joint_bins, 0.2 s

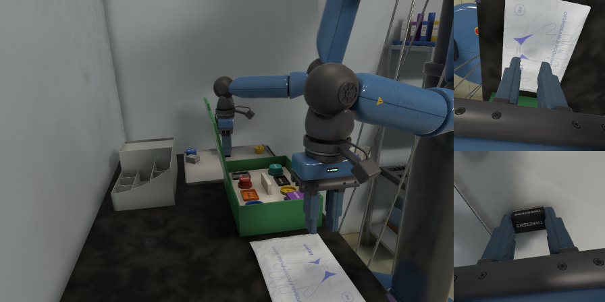R joints 23 4 85 0 -89 -11, 430 -364 27, 0 -1 -100, 21 98 -1, 41. L joints 13 -9 116 0 -107 -104, 367 282 122, 0 0 -100, 100 -2 0, 26. Torso joints 744. Base. Camera 581 717 432, -13 -93 -35, -99 16 -5

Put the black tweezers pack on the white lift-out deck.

127 125 145 128 114 128 105 128 128 128 128 128 128 70 128 128 128 128
